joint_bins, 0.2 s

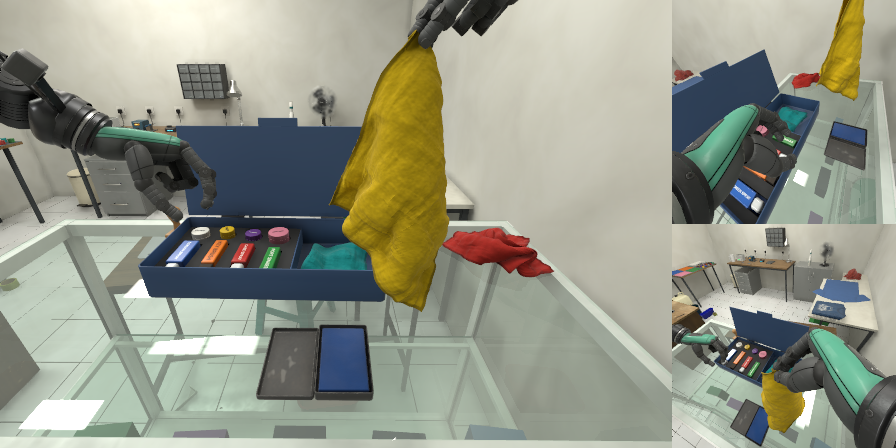R joints 131 46 -81 85 -68 75 -123, 493 -93 395, -5 61 -79, 100 8 0, 0, tips 14 37 125, 23 49 125, 7 49 126, -10 43 56, -22 42 51. L joints 105 58 -83 77 135 -75 -16, 524 205 190, -27 -44 -86, -69 71 -14, 28, tips 15 -25 124, 24 -68 125, 6 -68 125, -10 -40 66, -22 -40 59. Torso joints 289. Base. Head 0 23. Camera 130 0 366, 89 0 -46, 0 -100 0

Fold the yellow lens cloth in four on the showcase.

128 127 128 127 128 127 129 0 128 128 128 128 128 128 128 128 128 128 128 128 128 128 128 128 128 128 128 128 128 128 75 128 128 128 128 128 128 128 128 128 128 128 128 128 128 128 128 128 128 128 128 128
